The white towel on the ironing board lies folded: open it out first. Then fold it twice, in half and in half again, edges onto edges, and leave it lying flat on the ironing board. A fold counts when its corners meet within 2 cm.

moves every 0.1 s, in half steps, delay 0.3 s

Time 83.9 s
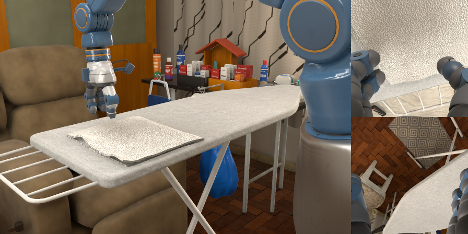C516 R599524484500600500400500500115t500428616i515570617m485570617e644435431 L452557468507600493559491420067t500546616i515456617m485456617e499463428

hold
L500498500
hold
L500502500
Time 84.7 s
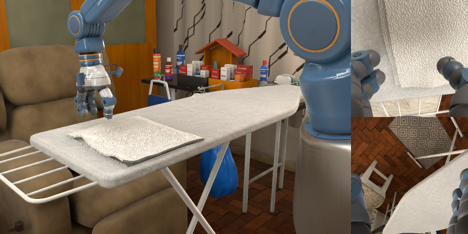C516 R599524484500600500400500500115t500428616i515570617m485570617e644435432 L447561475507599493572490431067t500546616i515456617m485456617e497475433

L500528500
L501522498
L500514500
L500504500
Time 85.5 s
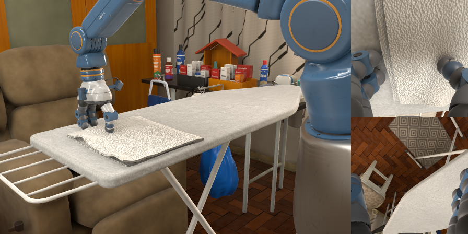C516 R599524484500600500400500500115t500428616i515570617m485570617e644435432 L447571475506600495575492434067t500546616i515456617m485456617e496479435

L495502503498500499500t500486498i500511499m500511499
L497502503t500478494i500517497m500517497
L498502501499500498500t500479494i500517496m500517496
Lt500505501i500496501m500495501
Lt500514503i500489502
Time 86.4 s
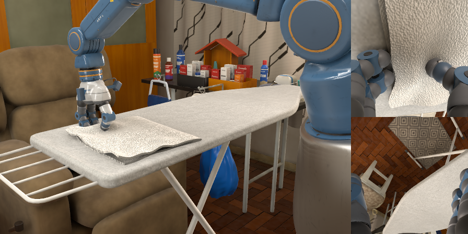C516 R599524484500600500400500500115t500428616i515570617m485570617e644435432 L446571476507600494575490434046t500534614i515466617m485466617e495482435

L503504497497500497500t500496500i500505500m500505500
hold
L505504495497500497500t500495500i500505500m500505500
L506504493t500495499i500505500m500505500
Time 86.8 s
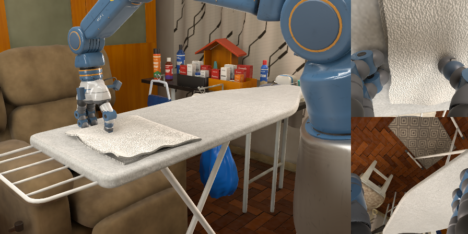C516 R599524484500600500400500500115t500428616i515570617m485570617e644435432 L446571476507600494575491434064t500547616i515461617m485461617e495482435

L506504493t500495499i500505500m500505500
L506504493t500495500i500505500m500505500
L506504493t500495500i500505500m500505500
L506502493t500495500i500505500m500505500
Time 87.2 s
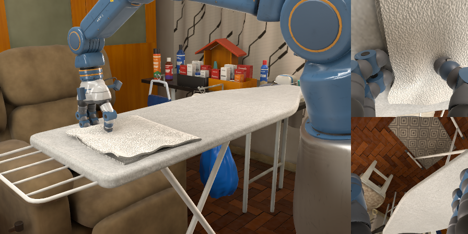C516 R599524484500600500400500500115t500428616i515570617m485570617e644435432 L446571475509599492575488434054t500542616i515465617m485466617e495482435

L506502493t500495500i500505500m500505500
L505502495t500495500i500505500m500505500
L504502495t500495500i500505500m500505500
L504502495t500495500i500505500m500505500
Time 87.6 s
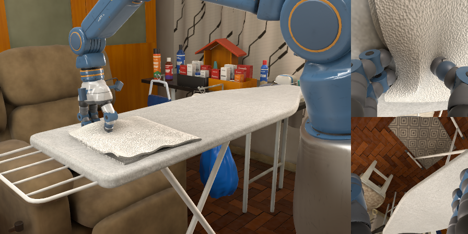C516 R599524484500600500400500500115t500428616i515570617m485570617e644435432 L448571474509599492575488434043t500536616i515470617m485471617e495481435

L504502495t500495500i500505500m500505500
L504502495t500495500i500505500m500505500
L504502495t500495500i500505500m500506500
L503502497t500495500i500506500m500506500
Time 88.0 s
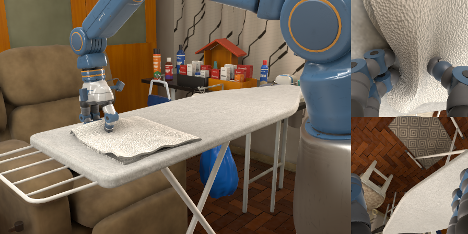C516 R599524484500600500400500500115t500428616i515570617m485570617e644435432 L449571473509599492575488434034t500532616i515475617m485476618e496479435

L503500497t500494500i500506500m500506500
L501498498t500498499i500506499m500507499
Lt500500499i500507499m500509501
Li500508501m500509501
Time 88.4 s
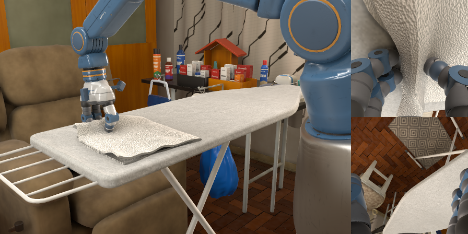C516 R599524484500600500400500500115t500428616i515570617m485570617e644435432 L449571472509599492575488434027t500528616i515478618m485480618e496478434

Li500508502m500509500
Li500508501m500508499
Li500508499
Lt500499500m500505498
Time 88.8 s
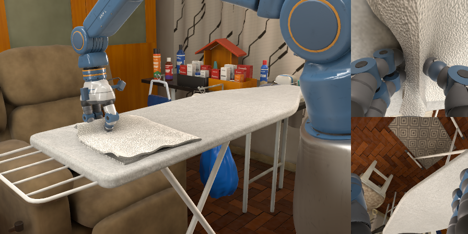C516 R599524484500600500400500500115t500428616i515570617m485570617e644435432 L449570472509599492574488434020t500527616i515484619m485486620e496478434

Lt500499500i500506498m501500500
Lt500499500
Lm500499500
hold
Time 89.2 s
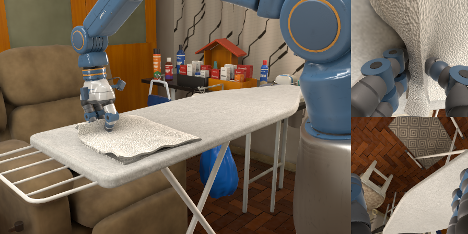C516 R599524484500600500400500500115t500428616i515570617m485570617e644435432 L449570473509599492575488434016t500529616i515490621m484491620e496477434

hold
L503494497t500497499i500501500m500501500
L507482491500502500500t500494498i500504498m500504498
L510472486502502501500t500491497i500507497m500508497
L514464481503502503500t500492497m500508496
L517460476503504503500
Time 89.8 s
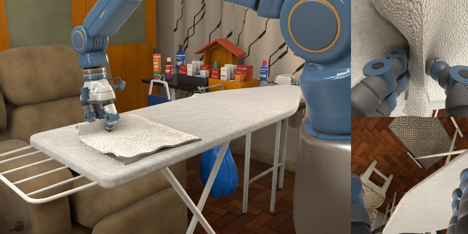C516 R599524484500600500400500500115t500428616i515570617m485570617e644435432 L450570472509599492574488434016t500529616i515491620m485489620e496477434

L522464473
L523470471501504502500
L523474469503504503500
L526478466503504503500
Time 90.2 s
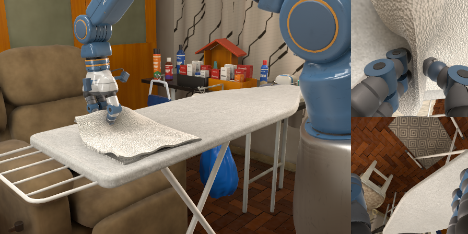C516 R599524484500600500400500500115t500428616i515570617m485570617e644435432 L453563468507600494573490433011t500526615i515493619m484492619e499466431

L527486462503506503500
L529494463503506503500
L529500463503504503500
L527508464501504502500
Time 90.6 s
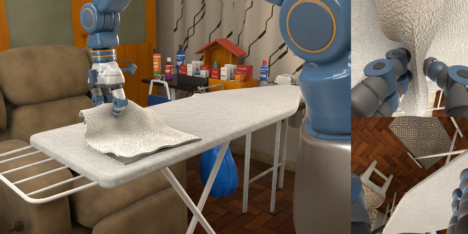C516 R599524484500600500400500500115t500428616i515570617m485570617e644435432 L457557463505600495572493431011t500526615i515492620m484492619e502455425

L526516466503506503500
L525526470
L520530472501504502500
L517532478501504502500
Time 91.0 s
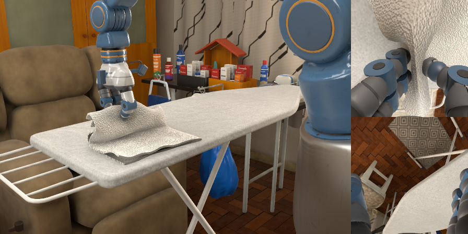C516 R599524484500600500400500500115t500428616i515570617m485570617e644435432 L465557454502600497569497428011t500526615i514492620m484492619e505448419

L511528482502502501500
L507520490
hold
Li501506497
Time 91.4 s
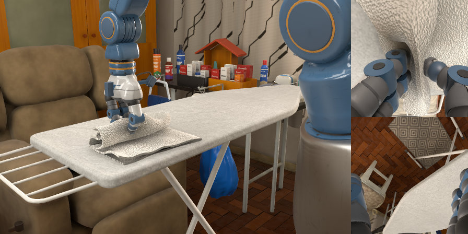C516 R599524484500600500400500500115t500428616i515570617m485570617e644435432 L469563448500600500566500425011t500526615i514492620m484492619e505447418

hold
hold
L501504498497500497500t500493497i501502499m501502499
L501502498495500495500t500504500i501486504m501486504
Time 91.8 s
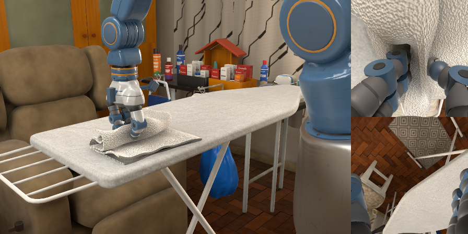C516 R599524484500600500400500500115t500428616i515570617m485570617e644435432 L470565447500600500566500425013t500528616i514493619m484493619e504448418

L502502499493500494500t500518500i501467502m501467502
L503500497493500494500t500522499i501458497m501457499
L503498497493500494500t500522499i500461494m500460495
L503498497493500494500t500513499i500468491m500466492
L502498499493500496500t500505499i501476491m501474490
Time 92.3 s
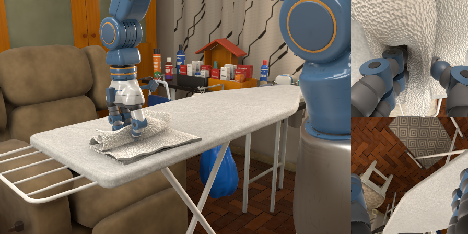C516 R599524484500600500400500500115t500428616i515570617m485570617e644435432 L470565446502600498566497425019t500531616i515489621m484489620e504449419

L502498499493500496500t500501500i501483493m501481492
L504496495493500494500m500493497
L504496495493500494500i500500501m500504503
L503496497495500495500i500507505m500509505
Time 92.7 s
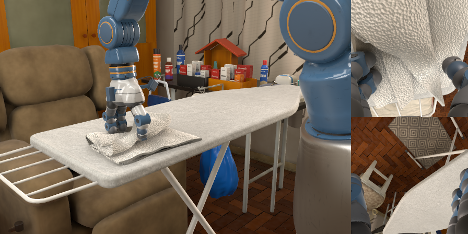C516 R599524484500600500400500500115t500428616i515570617m485570617e644435432 L471565445506600493566490425082t500552616i515448615m485448616e504449420

L503496497495500495500i500509506
L504496495493500494500i500509505m500506503
L504496495493500494500i500508503
L504496495493500496500
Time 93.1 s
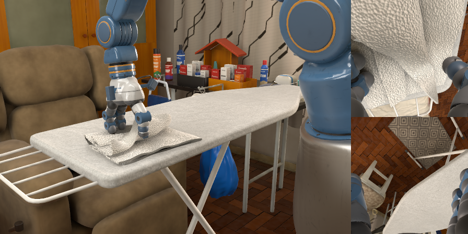C516 R599524484500600500400500500115t500428616i515570617m485570617e644435432 L472564445511599488565484426087t500552616i515441613m485443615e504450421

L506494493493500496500i500502500
L516486482497500497500
L528478468
L534480460
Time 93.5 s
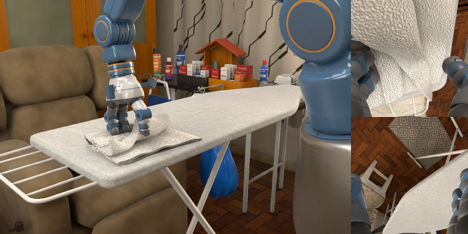C516 R599524484500600500400500500115t500428616i515570617m485570617e644435432 L473563444515598483565478427081t500552616i515450618m485449617e504451421

L534486460i500499500
L534494460
L534498460
L534498462
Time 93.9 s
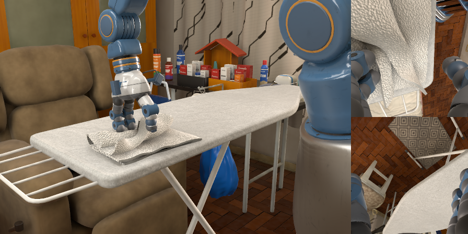C516 R599524484500600500400500500115t500428616i515570617m485570617e644435432 L478560438516597482564476427080t500552616i515450618m485449617e506446417

L529494463
L512480472502500501500
L488466484505500504500
L460470493515500513500
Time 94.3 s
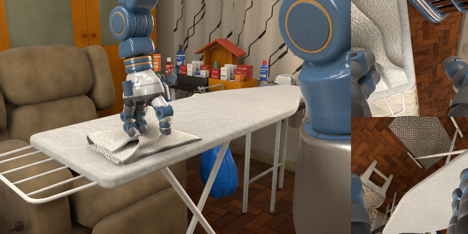C516 R599524484500600500400500500115t500428616i515570617m485570617e644435432 L486559429516597482564476427080t500552616i515449618m485449617e509441412

L442482498525500522500
L446492501521500521500
L460496501515500513500
L481498501509500507500
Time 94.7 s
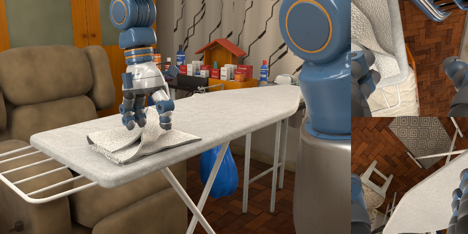C516 R599524484500600500400500500115t500428616i515570617m485570617e644435432 L483553425511599488565484426080t500552616i515449618m485449618e511436405

hold
L500500500
hold
hold
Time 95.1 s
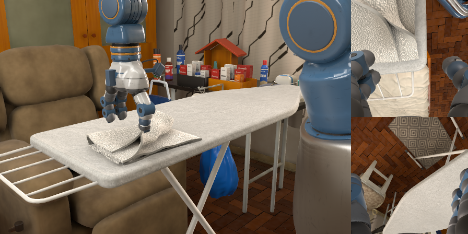C516 R599524484500600500400500500115t500428616i515570617m485570617e644435432 L475552425500600500566500425080t500552616i515449618m485449618e511434400

L503496513497494497500
L505492533494486490500
L508486558490476485500
L511482580484466477500
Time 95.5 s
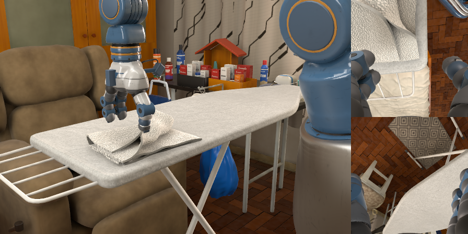C516 R599524484500600500400500500115t500428616i515570617m485570617e644435432 L475552425500600500566500425080t500552616i515449618m485449618e511434400

L513480595482460474500
L516480600483458472500
L517484596483460472500
L516492590482462474500
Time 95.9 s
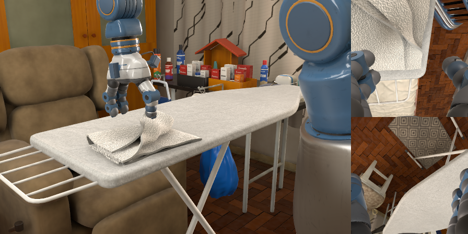C516 R599524484500600500400500500115t500428616i515570617m485570617e644435432 L476549437512599493578486439080t500552616i515449618m485449618e510438409

L519514572488474482500
L521538550
L519546528
L514542516
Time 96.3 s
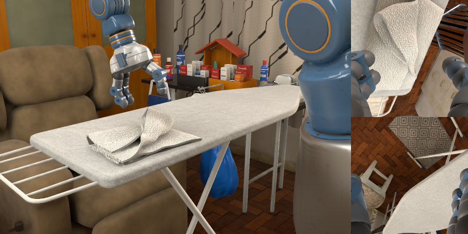C516 R599524484500600500400500500115t500428616i515570617m485570617e644435431 L479546459535593487587463468080t500552616i515449618m485449618e507450424

L510538509
L508534502
L514518496
L526504491
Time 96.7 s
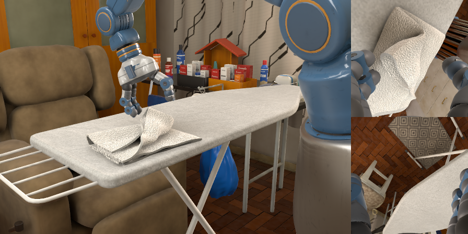C516 R599524484500600500400500500115t500428616i515570617m485570617e644435432 L483554467539591487587459473080t500552616i515449618m485449618e506458431

L534492489
L537488487
L537482486
L537478486
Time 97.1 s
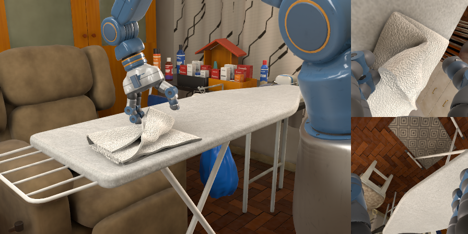C516 R599524484500600500400500500115t500428616i515570617m485570617e644435432 L487560467539591488587459472080t500552616i515449618m485449618e506459432

L539476486
L541476487
L541480487
L544486485
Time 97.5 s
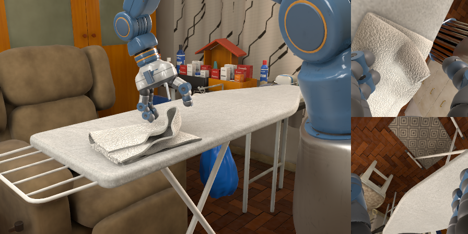C516 R599524484500600500400500500115t500428616i515570617m485570617e644435432 L495556464538591488587460472080t500552616i515449618m485449618e510452429

L545496481500502500500
L543504481
L528504489500502500500
hold
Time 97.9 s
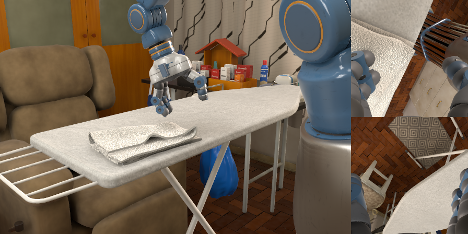C516 R599524484500600500400500500115t500428616i515570617m485570617e644435432 L504552461539591488587460472080t500552616i515449618m485449618e514445425

hold
hold
L512504493501508502500
L527510487503516505500
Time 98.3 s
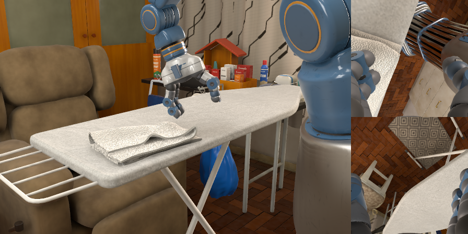C516 R599524484500600500400500500115t500428616i515570617m485570617e644435432 L511553459538592487587460471080t500552616i515449618m485449618e515443424

L532514482504522507500
L532516482504522509500
L527518485502518507500
L518520488503514505500
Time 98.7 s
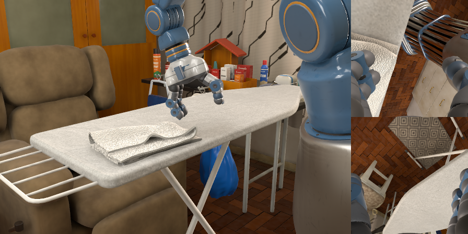C516 R599524484500600500400500500115t500428616i515570617m485570617e644435432 L512554458536592486586461467080t500552616i515449618m485449618e516442424

L513524491503512505500
L510526493503510505500
L508524492503508503500
L508520494501508502500
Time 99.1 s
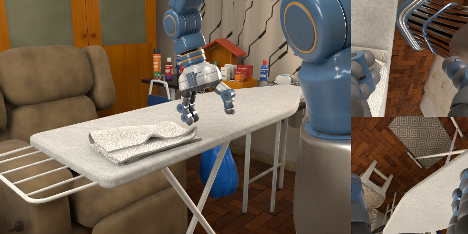C516 R599524484500600500400500500115t500428616i515570617m485570617e644435432 L519558454528594484582467453080t500552616i515449618m485449618e519441425

L505512497
hold
hold
hold
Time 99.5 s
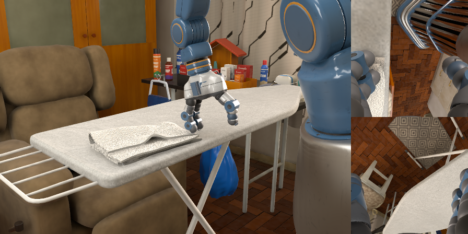C516 R599524484500600500400500500115t500428616i515570617m485570617e644435432 L521563453525596483579470446080t500552616i515449618m485449618e520443428

L499482498
L497464497502500501500
L484448489503502503500
L467442476505506505500
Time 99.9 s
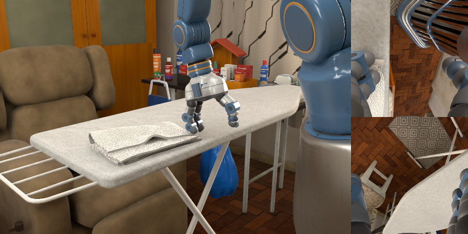C516 R599524484500600500400500500115t500428616i515570617m485570617e644435432 L521564453524596483579470446080t500552616i515449618m485449618e520443428

L442462461506510508500
L425488450509512511500
L415502447511514511500
L416504445511514511500
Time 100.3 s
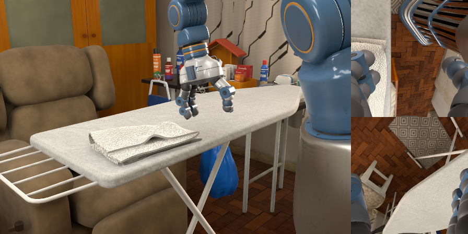C516 R599524484500600500400500500115t500428616i515570617m485570617e644435432 L516553449521597485578475443080t500552616i515449618m485449618e521436419

L416504445511514513500
L418504446511514513500
L421504447509512511500
L428504453509510511500
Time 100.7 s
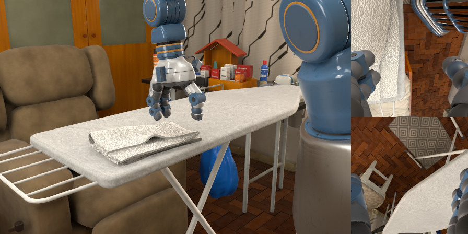C516 R599524484500600500400500500115t500428616i515570617m485570617e644435432 L498553437511599492573487433080t500552616i515449618m485449618e517434409

L445504466508508508500
L465502478505506505500
L484500489
L495498496
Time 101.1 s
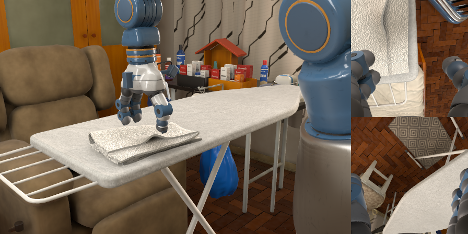C516 R599524484500600500400500500115t500428616i515570617m485570617e644435432 L481554426502600499568498427080t500552616i515449618m485449618e513434402

L500498500499500502500
hold
hold
L501500498
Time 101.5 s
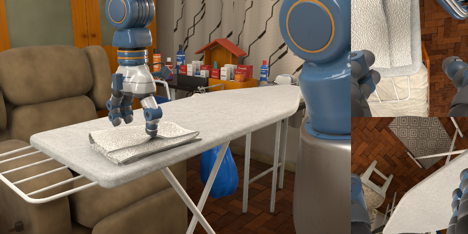C516 R599524484500600500400500500115t500428616i515570617m485570617e644435432 L478554424500600500566500425080t500552616i515449618m485449618e512434401

hold
L496506501503500503500
L486518506510502507500t500494500i500505500m500505500
L477532508515502513500t500498500i500502500m500502500
L475542508520502516500t500494500i500505500m500505500
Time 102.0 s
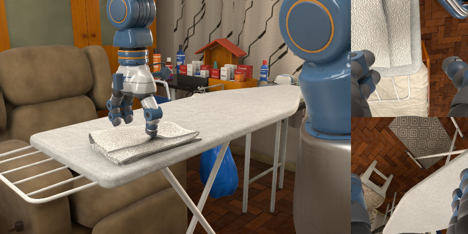C516 R599524484500600500400500500115t500428616i515570617m485570617e644435432 L478554424499600500566501425080t500552616i515449618m485449618e512434401

L477542506517502515500t500486498i500511499m500511499
L485536502t500501500i500500499m500501500
L493530502504500501500t500503500i500498500m500498500
L498528501502500501500
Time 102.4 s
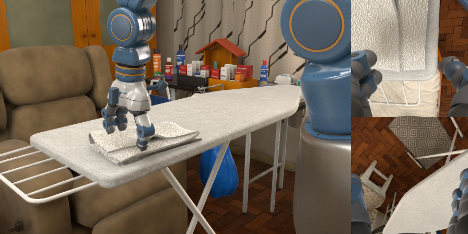C516 R599524484500600500400500500115t500428616i515570617m485570617e644435432 L473562425490599512564516425073t500548616i515453618m485452618e507437401

L501520498t500504500
L500508500
hold
hold
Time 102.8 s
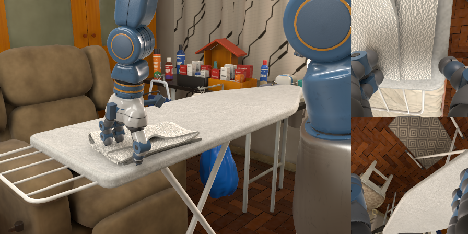C516 R599524484500600500400500500115t500428616i515570617m485570617e644435432 L472568426488598514564519425071t500548616i515453617m485454618e501442402

Li500499500
L502500499t500494500i500505500m500505500
L502500499502500501500t500489500i500511500m500511500
L503500497t500488500i500512500m500512500
L504500495t500488500i500512500m500512500
L505500497501500502500t500488500i500512500m500512500
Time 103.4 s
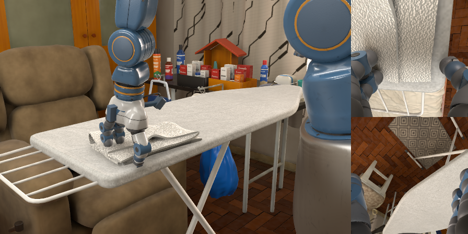C516 R599524484500600500400500500115t500428616i515570617m485570617e644435432 L472569426487598515564519425071t500547616i515454618m485454618e501443402

L505500497t500488500i500513500m500513500
L505500497502500501500t500489500i500513500m500512500
L503500497504500501500t500491497i500509497m500508497
L504500495t500483492i500516493m500515494
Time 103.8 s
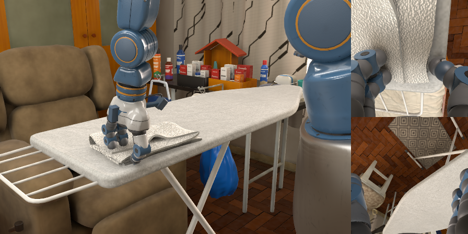C516 R599524484500600500400500500115t500428616i515570617m485570617e644435432 L473569425486598516564521426046t500534616i515465618m485466618e500443401

L504500495501500502500t500479488i500520490m500518491
L503500497503500503500i500516492m500515493
L503500497503500503500t500491495i500510496m500510496
L505502495t500498501i500505499m499505499
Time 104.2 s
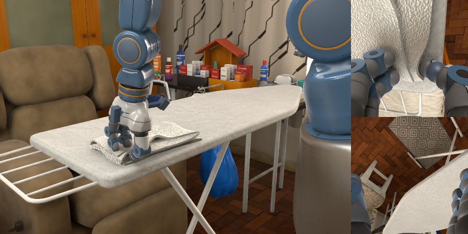C516 R599524484500600500400500500115t500428616i515570617m485570617e644435432 L474569425485597518563523426021t500521613i515477616m485478615e500443398

L505502495501500502500t500503504i501502501m499501501
L505502495503500503500t500505504i501500501m499499501
L505502495505500504500t500504503i501499501m499499501
L503502497505500504500t500504503i501498501m500498502
